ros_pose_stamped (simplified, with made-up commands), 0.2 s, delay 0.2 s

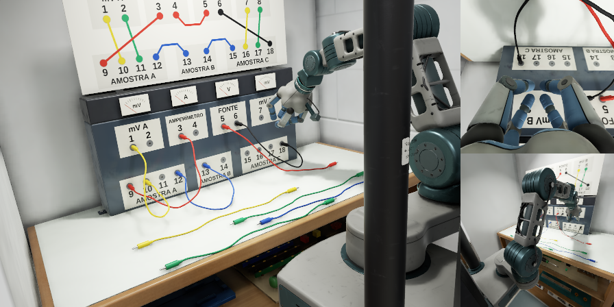R 620 -223 183, 73 -1 -69, 49 71 51, 21, tips 0 -20 158, 20 0 158, 0 20 157, -20 0 158. Base. Camera -341 549 441, 83 -49 -28, -53 -84 -10
pose: {position: {x: 0.6201, y: -0.2229, z: 0.1834}, orientation: {x: 0.353, y: 0.848, z: 0.149, w: 0.367}}
gripper: {position: 0.0212}
thumb: {thumb_x: 0.0000, thumb_y: -0.0199, thumb_z: 0.1575}
index: {index_x: 0.0198, index_y: 0.0000, index_z: 0.1576}
middle: {middle_x: 0.0000, middle_y: 0.0203, middle_z: 0.1572}
ring: {ring_x: -0.0205, ring_y: 0.0000, ring_z: 0.1578}
base: {forward: 0.0000, left: 0.0000, turn_left: 0.000}

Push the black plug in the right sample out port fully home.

pose: {position: {x: 0.6254, y: -0.2727, z: 0.1349}, orientation: {x: 0.345, y: 0.825, z: 0.167, w: 0.416}}
thumb: {thumb_x: 0.0000, thumb_y: -0.0198, thumb_z: 0.1573}
index: {index_x: 0.0200, index_y: 0.0000, index_z: 0.1576}
middle: {middle_x: 0.0000, middle_y: 0.0199, middle_z: 0.1576}
ring: {ring_x: -0.0206, ring_y: 0.0000, ring_z: 0.1580}
